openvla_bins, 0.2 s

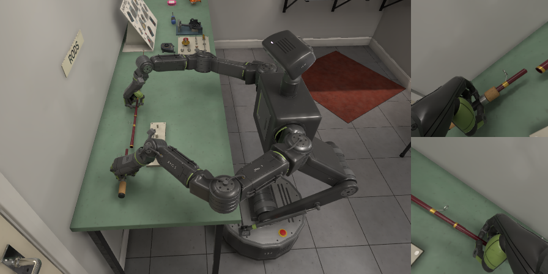R -329 -140 1381, 21 76 62, -97 22 6, 0, tips 19 37 106, 19 54 108, 7 45 63, -10 43 56, -22 42 51. L -314 150 1105, -21 68 70, 98 10 19, 4, tips 18 -33 106, 18 -60 108, 6 -45 62, -10 -43 56, -22 -42 51. Base. Camera 1741, 1 -68 -73

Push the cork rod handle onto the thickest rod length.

128 129 127 126 129 128 0 128 128 128 128 128 128 128 128 128 128 128 128 128 128 128 128 128 128 129 128 130 0 128 128 128 128 128 128 128 128 128 128 128 128 128 128 128 128 128 128
